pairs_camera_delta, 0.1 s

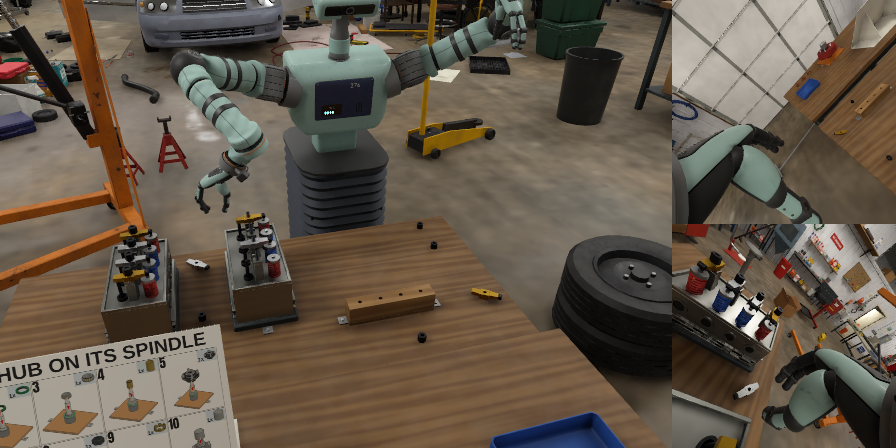R -298 -39 1274, 1 85 53, -100 -3 6, 31, tips 13 18 104, 20 61 105, 5 61 105. L 422 -456 1279, 1 85 53, -27 -51 82, 81, tips 13 10 103, 18 -89 104, 3 -90 105. Base. Camera 834, -1 -85 -53

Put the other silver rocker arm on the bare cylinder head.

R: position x=-11 y=+9 z=+8 rotation rx=+0.0 ry=-8.0 rz=-5.1 grip=+1 thumb thumb_x=+0 thumb_y=+0 thumb_z=+0 index index_x=+0 index_y=-1 index_z=+0 middle middle_x=+0 middle_y=+0 middle_z=+0 | L: position x=+0 y=+0 z=+0 | base forward=+0 left=+0 turn_left=+0.0
